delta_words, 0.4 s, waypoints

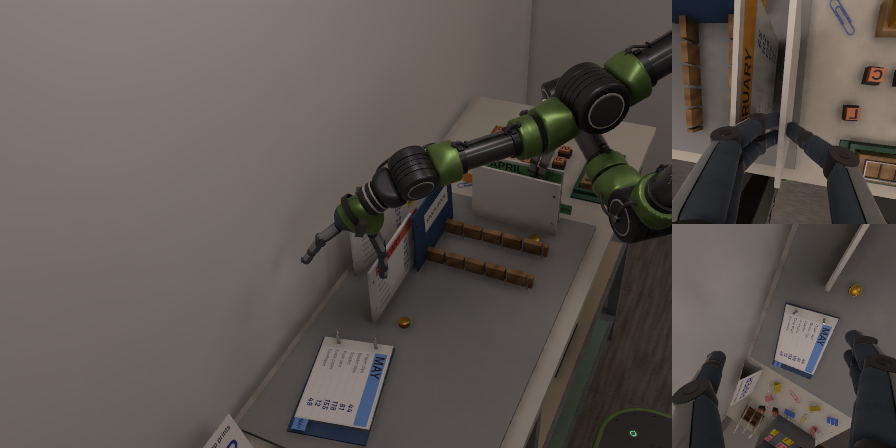R -81 1000 1113, -31 95 -2, 95 31 3, 126, tips 0 -75 145, 12 74 147, -12 74 146. L 365 1096 1493, -27 96 -4, 49 17 86, 1, tips 0 9 145, 12 -9 147, -12 -9 147. Base. Camera 1243, -6 63 78, 100 10 0

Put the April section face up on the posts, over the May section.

R up 3 near 4 tipaway 0t500500500i500500500m500500500 L left 2 up 30 away 3 tipaway 1 tipleft 1 close 1t500479488i500517491m500517491 B500500500
